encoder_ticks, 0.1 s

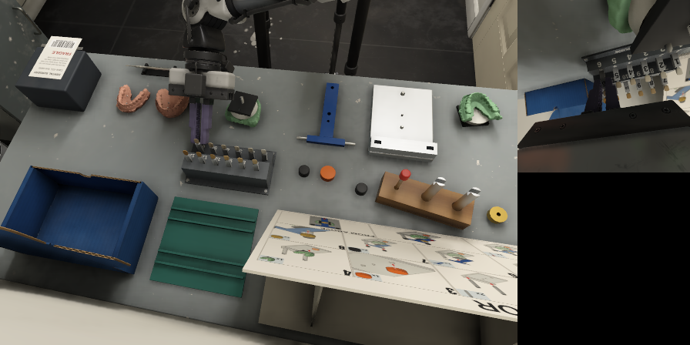R joints -19 105 112 132 146 82 65, 679 -265 53, 79 -15 -60, 20 98 2, 8. Torso joints 647. Base. Camera 1018 -112 609, -42 -7 -90, 2 100 -9
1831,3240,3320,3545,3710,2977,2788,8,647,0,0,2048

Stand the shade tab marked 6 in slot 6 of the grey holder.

1834,3232,3331,3542,3721,2977,2783,0,647,0,0,2048
